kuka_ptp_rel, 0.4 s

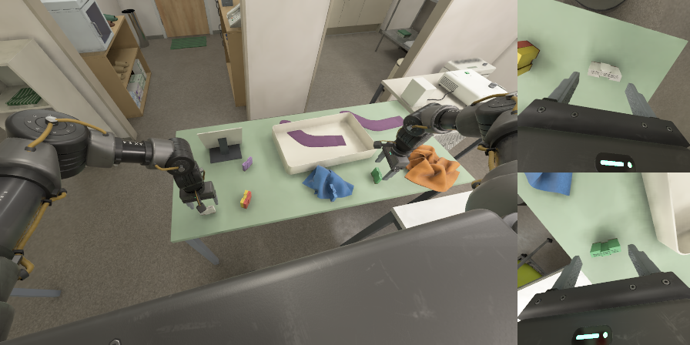R joints 82 60 -132 59 -43 19 -154, 450 -657 861, 0 0 -100, 96 -28 0, 84. L joints 83 9 -126 89 -53 -7 -12, 479 114 852, 0 0 -100, 4 100 0, 84. Torso joints 860. Base. Head -14 56. Camera 119 -18 1544, 54 -14 -83, -24 -97 0

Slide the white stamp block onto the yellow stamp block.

R: PTP_REL {A1 -0.13, A2 0.00, A3 0.01, A4 -0.09, A5 0.13, A6 0.06, A7 -0.02}
L: PTP_REL {A1 -5.47, A2 0.03, A3 2.58, A4 -5.40, A5 -0.79, A6 -2.26, A7 -4.64}
